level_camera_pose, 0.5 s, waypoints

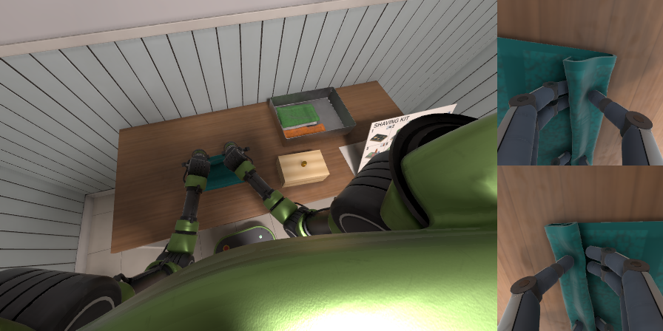R -87 832 441, -7 97 23, 27 25 -93, 16, tips 0 -17 146, 12 16 146, -12 16 146. L -226 833 398, -6 98 21, -27 -22 94, 20, tips 0 19 146, 12 -18 147, -12 -18 147. Base. Camera 860, 0 90 43, 100 0 0
R478708360493597523527525407016t500500500i500500500m500500500 L444708350494598521473478594020t500500500i500500500m500500500 B500500500

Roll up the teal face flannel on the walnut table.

R479707360492596527527528408019t500498499i500501500m500501500 L444707349493597522473477593028t500504500i500496500m500496500
